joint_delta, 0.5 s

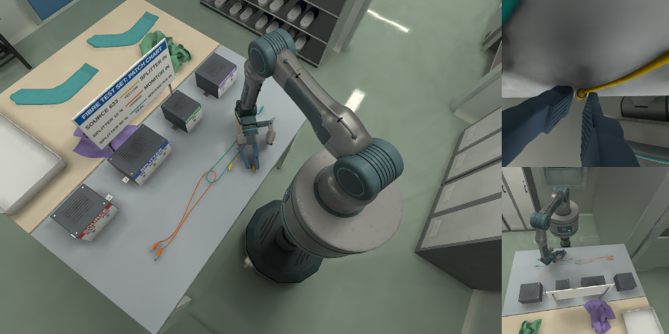R joints 24 80 93 -158 -68 15, 336 -43 20, -59 65 -48, -79 -59 17, 17. Torso joints 397. Base. Camera 202 390 1082, 13 -37 -92, -86 -50 8

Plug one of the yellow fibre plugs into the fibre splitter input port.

R497501505502507499500 B500500500
